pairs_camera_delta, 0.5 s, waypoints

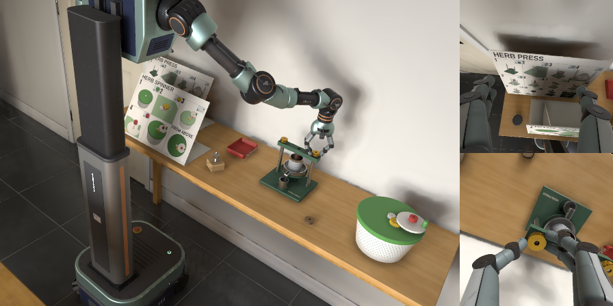R 351 -6 1673, -10 82 56, -98 -18 9, 29, tips 0 -23 145, 12 22 146, -12 23 146. L -338 -515 1970, 19 51 84, 82 39 -42, 126, tips 0 75 145, 12 -74 147, -12 -74 147. Base. Camera 1862, 10 -83 -55

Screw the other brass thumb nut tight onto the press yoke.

R: position x=+1 y=+1 z=-1 rotation rx=+2.0 ry=-17.5 rz=-11.8 grip=+4 thumb thumb_x=+0 thumb_y=-2 thumb_z=+0 index index_x=+0 index_y=+2 index_z=+0 middle middle_x=+0 middle_y=+1 middle_z=+0 | L: position x=+0 y=+0 z=+0 | base forward=+0 left=+0 turn_left=+0.0
